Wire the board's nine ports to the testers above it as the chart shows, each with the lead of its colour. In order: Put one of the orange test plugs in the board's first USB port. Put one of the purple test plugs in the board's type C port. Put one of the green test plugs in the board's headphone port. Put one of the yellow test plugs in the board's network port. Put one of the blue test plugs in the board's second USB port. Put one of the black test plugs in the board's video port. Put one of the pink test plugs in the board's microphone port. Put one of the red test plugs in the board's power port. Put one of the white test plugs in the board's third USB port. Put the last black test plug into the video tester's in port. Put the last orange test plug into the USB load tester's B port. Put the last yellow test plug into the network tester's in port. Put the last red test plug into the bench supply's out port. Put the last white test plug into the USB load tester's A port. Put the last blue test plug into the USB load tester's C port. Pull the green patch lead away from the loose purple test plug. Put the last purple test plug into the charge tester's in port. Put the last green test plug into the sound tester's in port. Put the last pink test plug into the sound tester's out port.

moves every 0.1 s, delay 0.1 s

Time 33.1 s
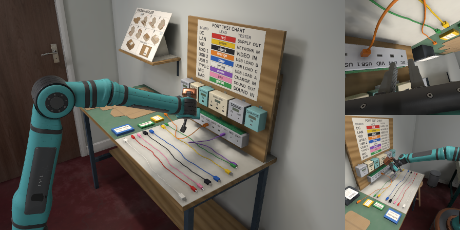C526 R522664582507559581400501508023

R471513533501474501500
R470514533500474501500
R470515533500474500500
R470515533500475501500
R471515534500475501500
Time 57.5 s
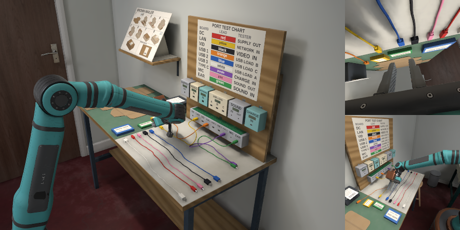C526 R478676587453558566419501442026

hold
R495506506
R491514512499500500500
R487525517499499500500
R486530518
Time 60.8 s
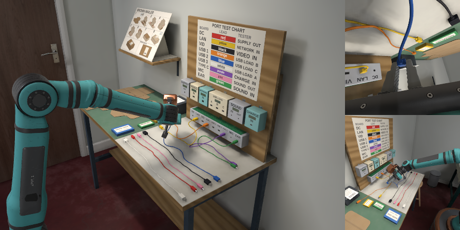C526 R500671581506558581400500507016

R542491478500526500500
R542492478500526500500
R542493478499526500500
R542493478499526499500
R542493479499525499500
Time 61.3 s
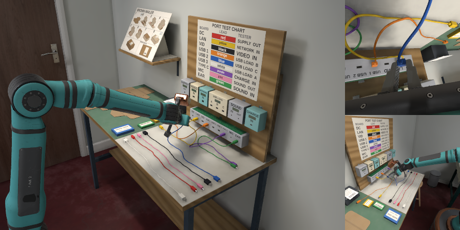C526 R517668572533558574409499541016

R543495481500526499500
R543497485500525499500
R540499492500523499500
R535501499500520499500
R529502505500517499500
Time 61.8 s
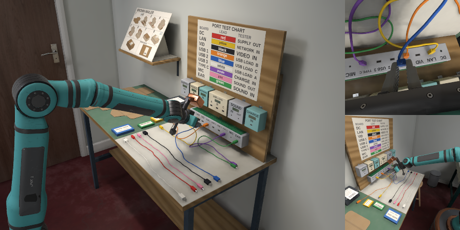C526 R534666566556559559428499569016

R524502508500514499500
R517502507500510499500
hold
hold
hold
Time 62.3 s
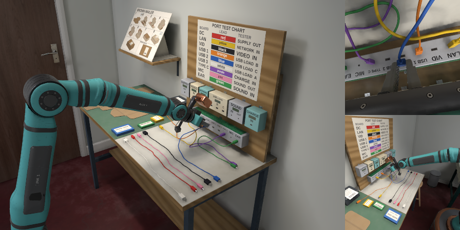C526 R544668568566559548441500581016

hold
R499499500
hold
R500500501
R502506502
R505513504499500501500
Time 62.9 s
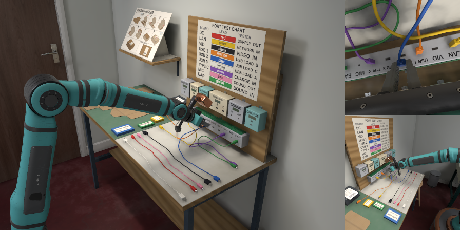C526 R544668568566558547442500581016

R507518506
R508517506
R508511506
R507505505
R506501504
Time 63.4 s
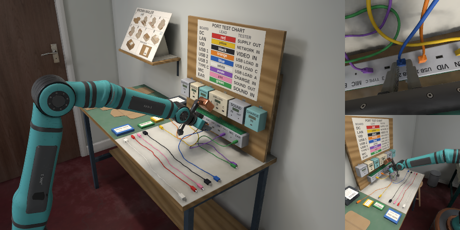C526 R547674570565560547442500581016

R506499504
R506498505
R507498506
R508499506
R509499506
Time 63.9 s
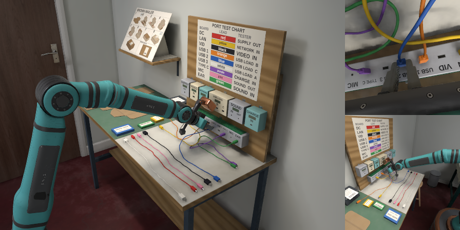C526 R549674572565560546442500581016

hold
R506499505
hold
hold
R501499501
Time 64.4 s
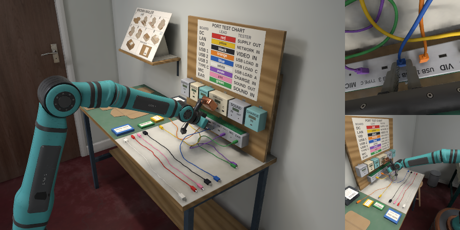C526 R550674573565561546442500581016

R499499500
R498499499
R497499498
hold
hold
hold
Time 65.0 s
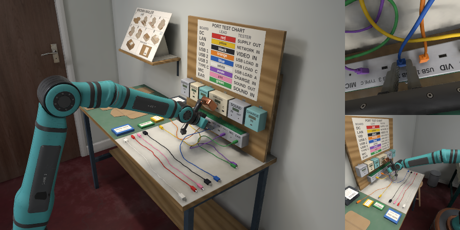C526 R550674573566559547442500581016

R497499499500500500512
hold
hold
hold
R496496496
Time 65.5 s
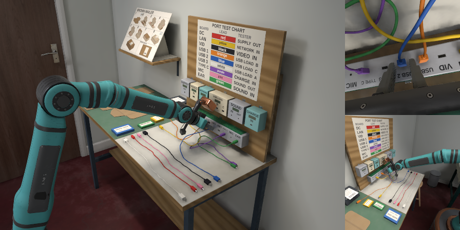C526 R550674573566559547442500581028

R489491491
R479484481500503500500
R471478471500506501500
R470478464499511502500
R476482461498515503500
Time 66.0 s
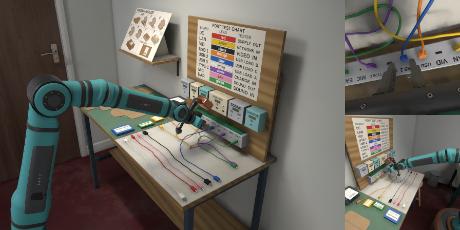C526 R544670567567559545445500583028

R484487461497519504500
R490491461497522505500
R493492461497524506500
R495493461498525507500
R496493462498525507500
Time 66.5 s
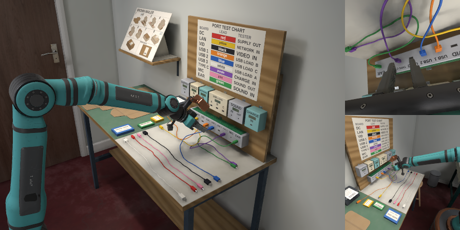C526 R538666551572565524468500595028

R496494462498525507500
R495494461498525506500
R495496460499525505500
R495497460499525503503
R495500460499525500500
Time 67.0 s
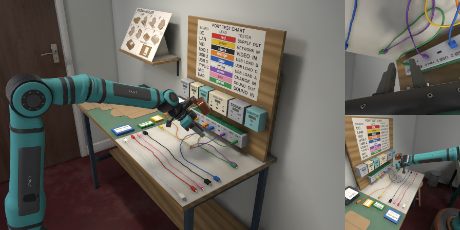C526 R537664536570571499501500600028

R495504461499525498500
R495507461498525496500
R495510462498525495500
R495512462497525494500
R495513462496525493500
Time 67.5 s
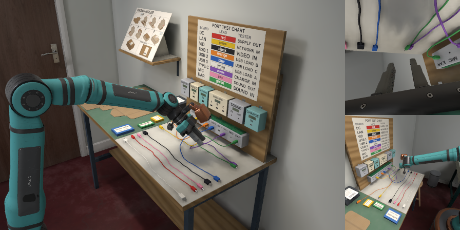C526 R535666521568569475534500594031

R495513462495524493500
R495513462495524493500
R495513462495525494500
R495513463496524496500
R495513465497523497500
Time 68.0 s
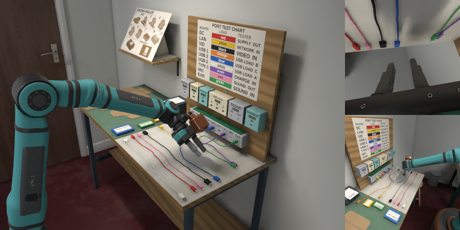C526 R534671506562561450563500578031

R496511469497520499500
R496509474498517499500
R497506481499513500500
R498503489
hold
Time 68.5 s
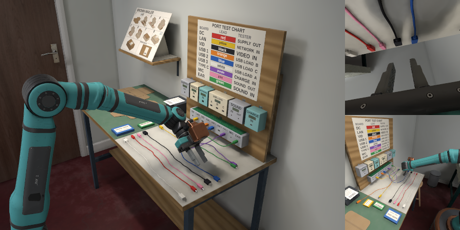C526 R533676496549558435579500561031

hold
hold
R503507494500501500500
R506516488500502500500
R510527483
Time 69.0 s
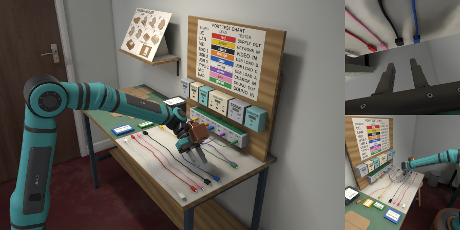C526 R534678494548558434581500559031

R511532482500502500500
R510531484500502500500
R507526488
R504519492
R501512496
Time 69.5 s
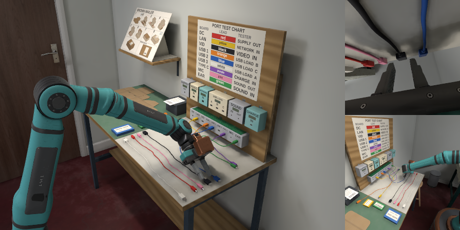C526 R538689488546558433582500557031

R499506499
hold
hold
R499499500500500500469
hold
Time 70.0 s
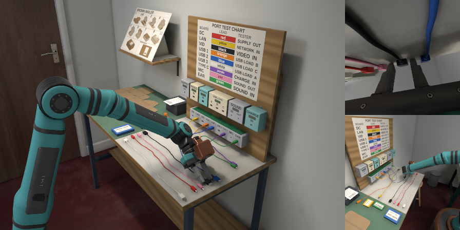C526 R538691488546558433582500557031

hold
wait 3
R499490501500496500500
R499481504500492499500
R498471509500486499500
R497467516500482499500
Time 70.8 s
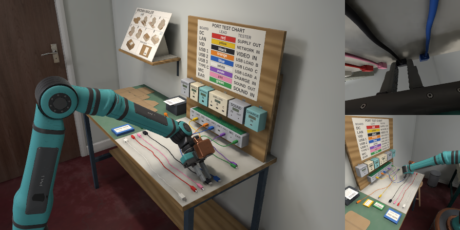C526 R538689488548558434581501559019

R495468527500479500500
R494471538500477500500
R493475549500476500500
R492479556500475499500
R491482559500474499500
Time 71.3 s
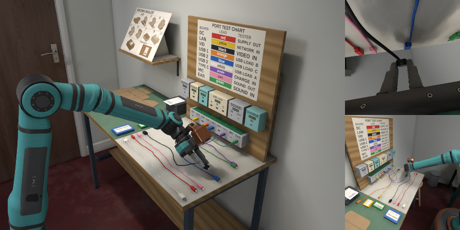C526 R536678499564558449562501579019

R490484561501474500500
R491485561501474500500
R491485562501474500500
R491486562501474500500
R491488562501475500500
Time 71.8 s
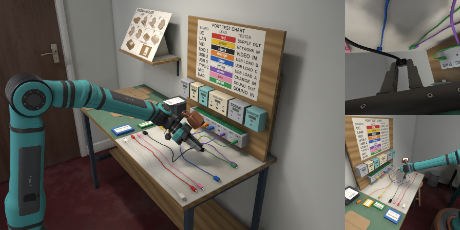C526 R533672523577558474531501595019

R491490562501475500500
R491492562501474500500
R491493562501474500500
R491494562501474500500
R492494562501474500500
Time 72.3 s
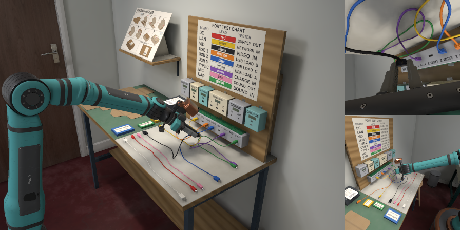C526 R529668547582558502498501600019

R492495562501474500500
R495495561501474499500
R499497557501475499500
R505500550501476500500
R511502542501479500500
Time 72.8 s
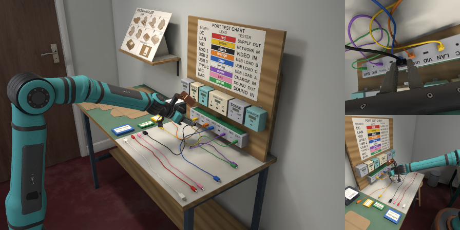C526 R526667571576558529464501593019

R515502532501482500500
R515502523501486499500
R511501514
hold
R502499502
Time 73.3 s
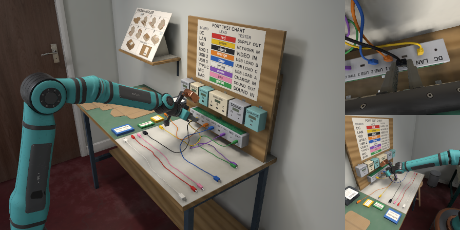C526 R531668584568557546443501582019

hold
hold
hold
R502505502500500501500
R505511504
R507516505
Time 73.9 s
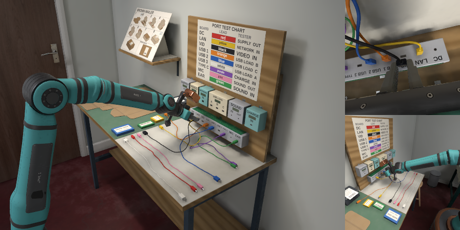C526 R531668585567557547442500582019

R508516506
R507511505
R507506504
R507502504
R506499504
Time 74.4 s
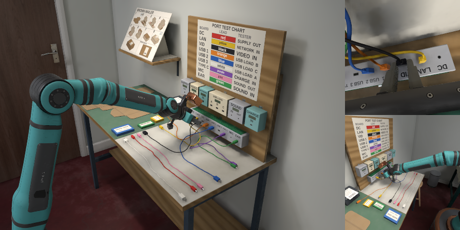C526 R535674587567558547442500582019

R507498505
R507498505
R508499505
R509499506
hold
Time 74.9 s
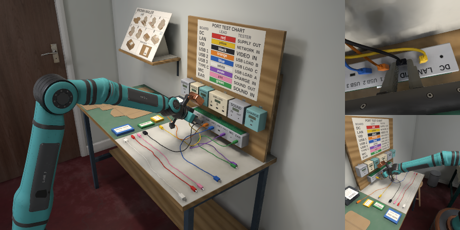C526 R537674589566558547442500582019

hold
hold
R502499501
R500499499
R499499499
R498499498
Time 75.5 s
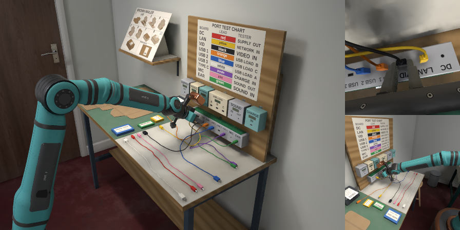C526 R538674590566558547442500582019

R498499498500499500500
hold
hold
hold
hold
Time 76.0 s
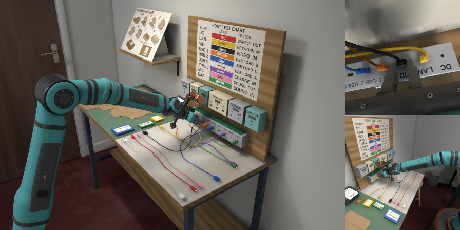C526 R538674590566558548442500581019

hold
hold
R498499498500500500512
hold
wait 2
R495497497
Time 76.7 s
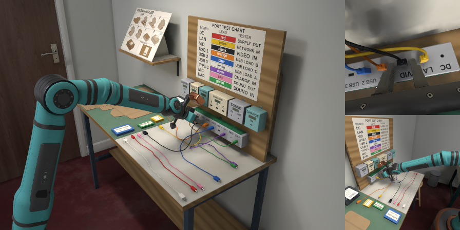C526 R538674589566558548442500581031

R487491492
R475485486500498500500
R464479480499494501500
R460479480498491502500
R462484484497488504500
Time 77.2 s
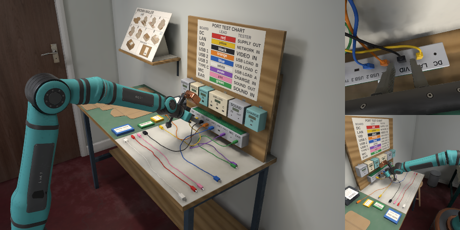C526 R528669584564559550438500578031

R467489489496486505500
R470493494495484506500
R470493496493482507500
R468493498491480508500
R468494498490479509500
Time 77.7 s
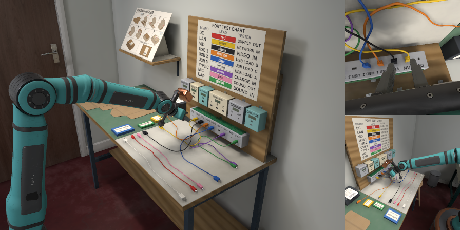C526 R516666581547567557423500564031

R468494498489479509497
R468495497489479508500
R468495497489478507500
R467495497490477505500
R465497496492476504500
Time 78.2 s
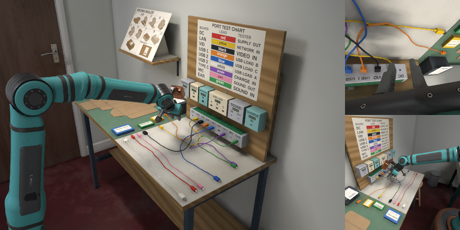C526 R505665580526578556409500542028

R464498496496476502500
R464500496500476501500
R465503496504476500500
R466507496507476499500
R466510497510477500500
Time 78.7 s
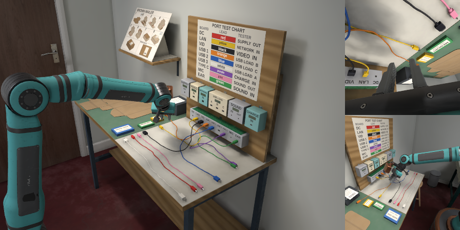C526 R491665579506580559401499510028

R467510497512478500500
R468511497513479501500
R469511497513479502497
R469511497513479503500
R469511497513479504500
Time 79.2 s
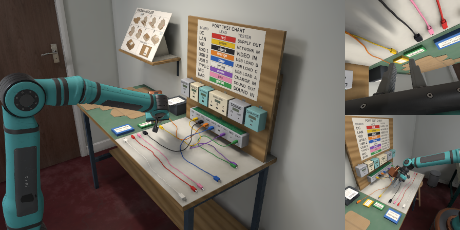C526 R479669578486570570402500480025

R467511496512478504500
R467511497509478504500
R469510497506479503500
R472509497503481502500
R477508497501485501500
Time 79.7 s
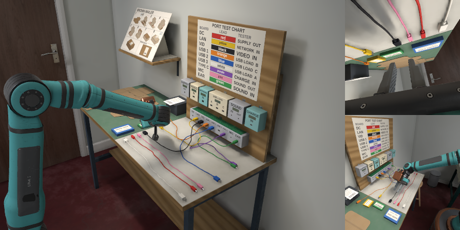C526 R466674577462559572412500453025

R483506498500489501500
hold
hold
hold
hold
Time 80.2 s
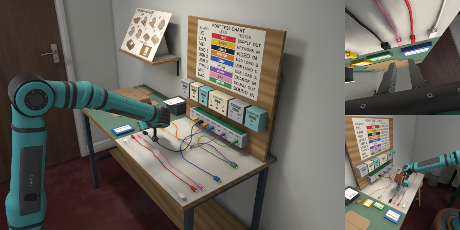C526 R461676576453558567418499443025

R495507505500499500504
R491516510
R488526516500498500495
R487531517
R489530515
R491526511
